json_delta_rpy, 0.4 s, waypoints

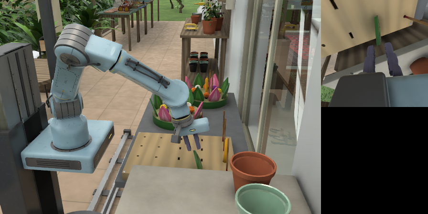R 558 -163 99, 28 0 -96, 96 0 28, 20. Base. Camera 576 -1049 629, -12 91 -40, 99 13 -1

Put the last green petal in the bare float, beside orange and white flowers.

{"arm": {"position": {"x": 22.3, "y": 1.1, "z": -44.4}, "rotation": {"roll": 0.1, "pitch": 0.0, "yaw": 0.1}}, "base": {"forward": 0.0, "left": 0.1, "turn_left": 0.0}}
